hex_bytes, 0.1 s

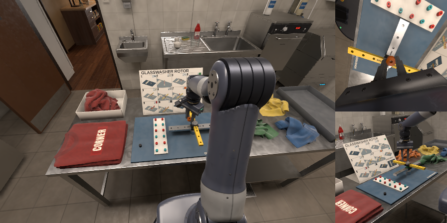R 122 558 507, 0 100 0, -70 0 72, 25. Base. Head -6 45. Camera 706, 0 71 71, 100 0 0

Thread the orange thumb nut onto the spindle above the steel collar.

7B87B67F57FB80672FFEC800800800800800
